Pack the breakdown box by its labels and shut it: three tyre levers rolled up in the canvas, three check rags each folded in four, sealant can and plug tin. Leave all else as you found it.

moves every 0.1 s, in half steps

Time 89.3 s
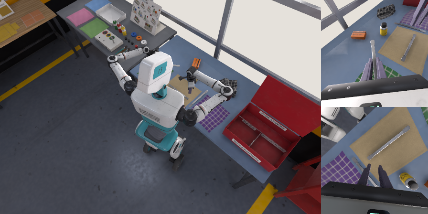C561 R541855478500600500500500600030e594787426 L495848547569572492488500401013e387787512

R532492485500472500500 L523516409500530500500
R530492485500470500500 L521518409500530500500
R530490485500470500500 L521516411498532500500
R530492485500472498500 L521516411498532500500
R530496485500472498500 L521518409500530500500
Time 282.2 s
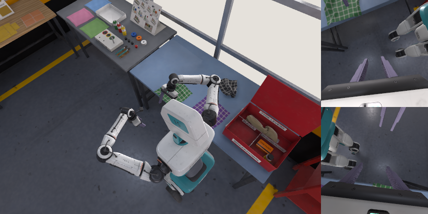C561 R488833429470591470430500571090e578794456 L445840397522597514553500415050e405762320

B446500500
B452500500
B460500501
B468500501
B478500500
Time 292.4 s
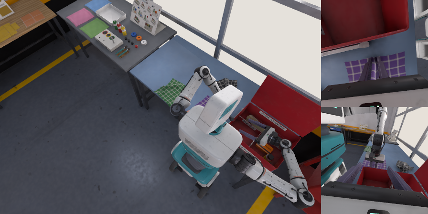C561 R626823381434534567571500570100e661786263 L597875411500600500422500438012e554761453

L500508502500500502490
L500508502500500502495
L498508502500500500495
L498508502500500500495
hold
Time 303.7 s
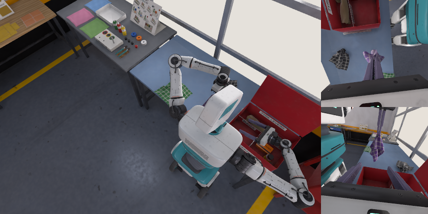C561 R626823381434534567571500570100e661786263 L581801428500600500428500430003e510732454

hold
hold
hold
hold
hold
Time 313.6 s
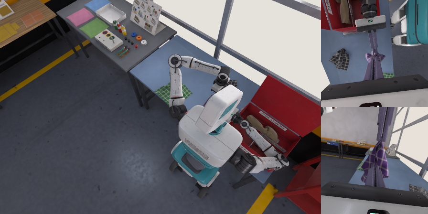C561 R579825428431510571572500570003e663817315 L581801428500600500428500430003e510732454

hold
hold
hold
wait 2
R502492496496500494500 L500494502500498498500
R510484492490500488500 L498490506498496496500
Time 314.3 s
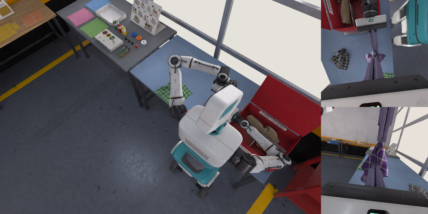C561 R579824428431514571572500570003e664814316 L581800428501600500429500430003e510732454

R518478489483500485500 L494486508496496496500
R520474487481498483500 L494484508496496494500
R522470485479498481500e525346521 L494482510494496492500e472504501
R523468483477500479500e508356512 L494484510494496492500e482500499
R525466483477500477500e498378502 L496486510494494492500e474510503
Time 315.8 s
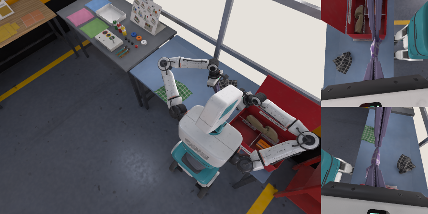C561 R598799414461583540572500570003e665741323 L582796431524596483441501420003e493741457

R514480490488500488500 L508506496496496496500
R510488494492500492500 L506504496
hold
R502498500
hold
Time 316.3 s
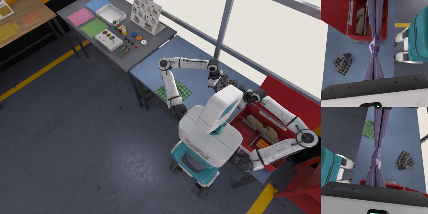C561 R600796413465587535572500570003e662738325 L583796430525595482442500419003e493742457

hold
hold
hold
hold
hold
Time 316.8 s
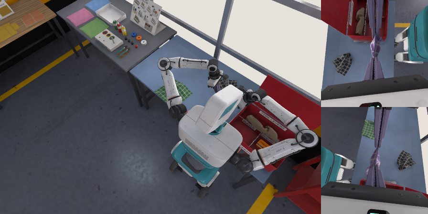C561 R600796413465587535572500570003e662738325 L583796430526595482442500419003e493742457

hold
hold
hold
hold
hold
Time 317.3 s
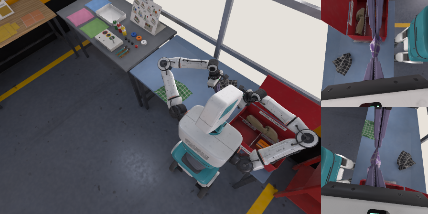C561 R600796413465587535572500570003e662738325 L583796430526595482442500419003e493742457

hold
hold
hold
hold
hold
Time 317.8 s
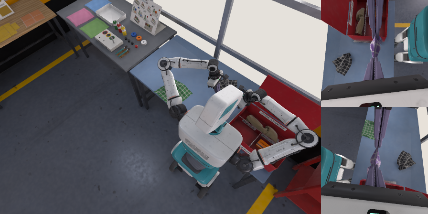C561 R600796413465587535572500570003e662738325 L583796430526595482442500419003e493742457

hold
hold
hold
hold
hold
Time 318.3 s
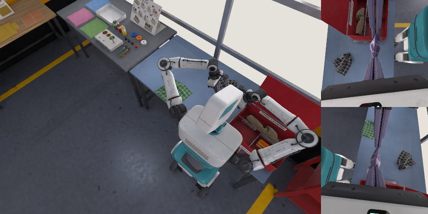C561 R600796413465587535572500570003e662738325 L583796430526595482442500419003e493742457

hold
hold
hold
hold
hold
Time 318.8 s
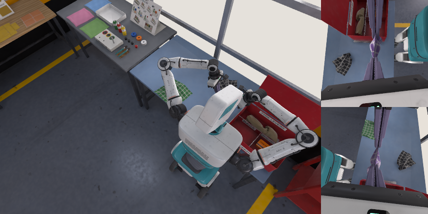C561 R600796413465587535572500570003e662738325 L583796430526595482442500419003e493742457

hold
hold
hold
hold
hold
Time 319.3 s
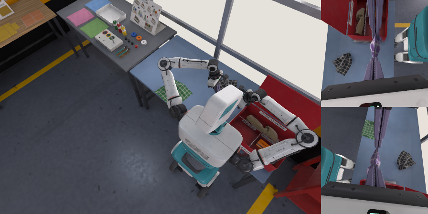C561 R600796413465587535572500570003e662738325 L583796430526595482442500419003e493742457

hold
hold
hold
hold
hold
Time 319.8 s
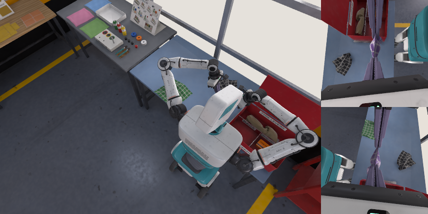C561 R600796413465587535572500570003e662738325 L583796430526595482442500419003e493742457

hold
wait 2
R502498500 L498500502
R508484498502500494500 L506488500506504500500
R518468495502500486500 L516472495512510500500
R528450491499500480500 L524454493518514499500e534458485
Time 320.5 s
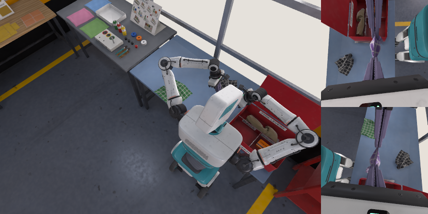C561 R601793413470588536572496570003e661735324 L585793430526595485439504421003e495739457

R536440489499502476500 L534442489520516497500e541450479
R543444483499502476500 L541444483520514497500e549452476
R551454474499502480500 L549454474516512499500e557456474
R559468466500502486500e501490456 L557470466512508500500e563460474
R561482460498500492500e510502450 L561482460508504500500e563466476
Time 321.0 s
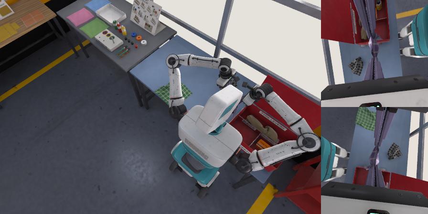C561 R614780407488593535571483569003e658728317 L597780424526597497430516430003e510727450

R561494456498500494500 L561492458e565474476
R561500456 L561498456e565478474
R561500456498500498500 L561500456500500500500e565482472
R561500454496500498500 L561502454502500500500e565486468
R559500456496502496500 L561502454e563490466
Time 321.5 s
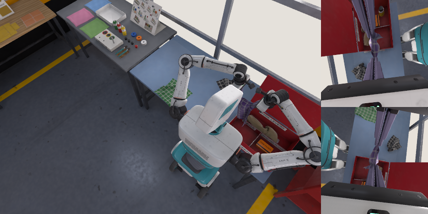C561 R631779394490594534570483569003e662733303 L614779411525597499430517431003e528721442

R559500456 L561500456e563492464
R559504456498500498500 L561502456500500500500e563494462
R559510458496500498500 L559508456500500502500e563500462
R553528464492502500500 L553526462498500504500e561512470
R543546475490502504500 L545544472496500506500e557522480
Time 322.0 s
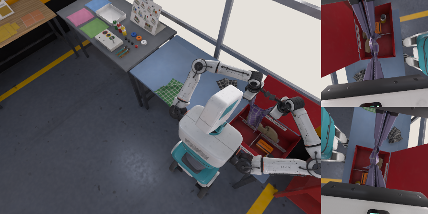C561 R645781383492595531570483569003e665740292 L629780400523597499429516431003e546721432

R528560489490500506500 L530560489494500508500e548530494
R516568497488500508500 L516570499492500510500e536534507
R506566504488500508500 L508568504490500510500e528534511
R504560506490500506500 L504560504492500510500
R504546504494500504500 L502548504494500508500
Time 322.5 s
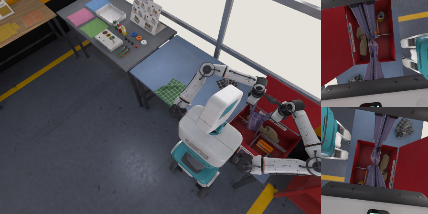C561 R651799381484597520571497570003e668747294 L635799398512599492428503430003e557730432

R502534502496500504500 L502536504496500506500
R500518500 L502520500
hold
R500500500
hold
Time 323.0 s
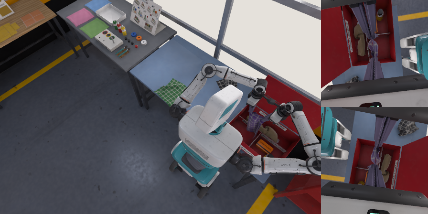C561 R651804382483597519571499570003e669748295 L635804398509599490428500430003e559733433

hold
hold
hold
hold
hold
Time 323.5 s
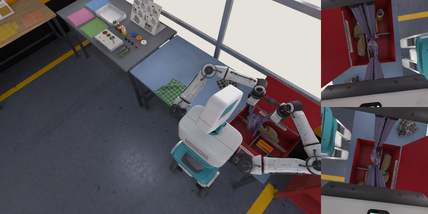C561 R651804382483597519571499570003e669748295 L635804398510599490428500430003e559733433

hold
R500500500500500502500
hold
hold
hold
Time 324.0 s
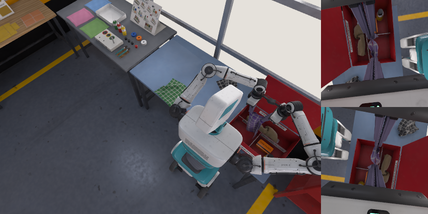C561 R651804382482597519571500570003e669748295 L635804398510599490428500430003e559733433

hold
hold
hold
hold
hold
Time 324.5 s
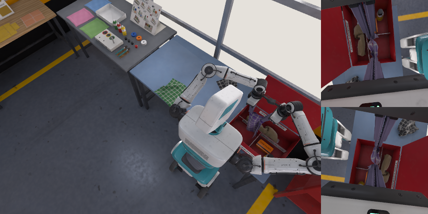C561 R651804382482597519571500570003e669748295 L635804398510599490428500430003e559733433

hold
hold
R502504502 L500500506
R504510506 L502500510
R506514508 L502500512
R506512508 L502500510
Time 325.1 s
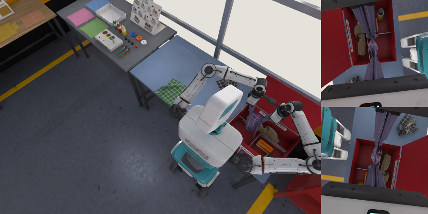C561 R652806383482597519571500570003e670749296 L635804400509599490428500430003e559733434

R506512506 L502498510
R506512506 L502498510
R504508504
hold
L500500502
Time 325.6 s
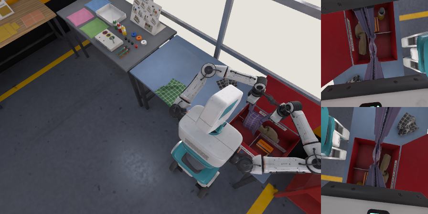C561 R653808384482597519571500570003e670750297 L636804402510599490428500430003e559734434

hold
L500500500
hold
hold
hold
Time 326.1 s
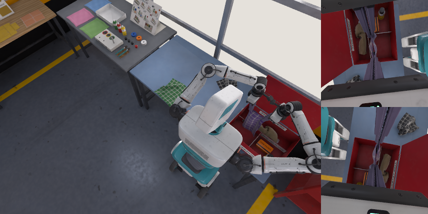C561 R653808384482597519571500570003e670750297 L636804402510599490428500430003e559734434

hold
hold
hold
hold
hold
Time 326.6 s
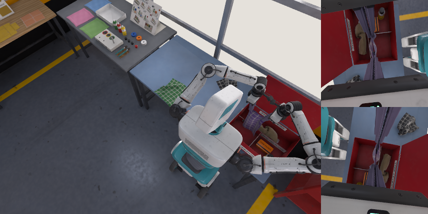C561 R653808384482597519571500570003e670750297 L636804402510599490428500430003e559734434

hold
hold
hold
hold
R504510504 L506510504
R508524506 L510524506
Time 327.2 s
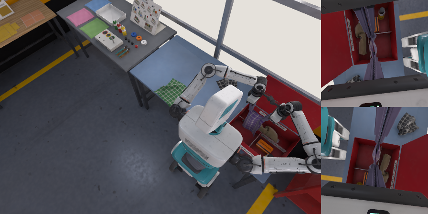C561 R653808384482597519571500570003e670750297 L636804402510599490428500430003e559734434

R504536500 L504536500e504508502
R494542490 L492542490e498504504
R481540479 L479540481e494502508
R473536473 L473538475e492498508
R471536471 L471536471
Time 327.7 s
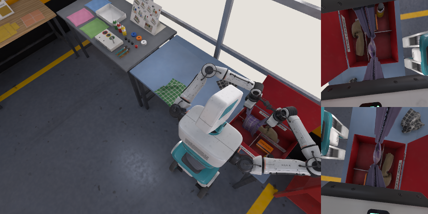C561 R651819381482597519571500570003e671754293 L633815399510599490428500430003e559736436

R471536471 L471534471
R471534471 L471534471
R471534471 L471534471
R471536471e497510478 L471534471
R471536471e497508482 L471536471e500494494
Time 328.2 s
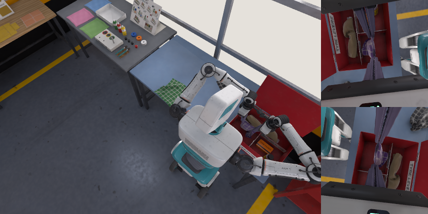C561 R643829373482597519571500570003e671758287 L625825391510599490428500430003e558736436

R471534471 L471536473
R471534471 L471534471
R473532473 L473532473
R477528477 L475528477
R481522483 L479522481
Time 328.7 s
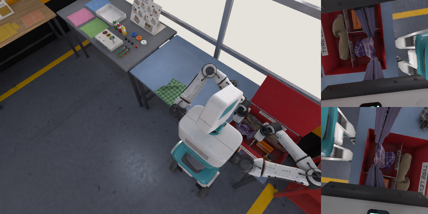C561 R635838366482597519571500570003e670762282 L618834383510599490428500430003e560735435

R486516486 L486516486
R492508492 L494508492
L498504498
R500500500
hold
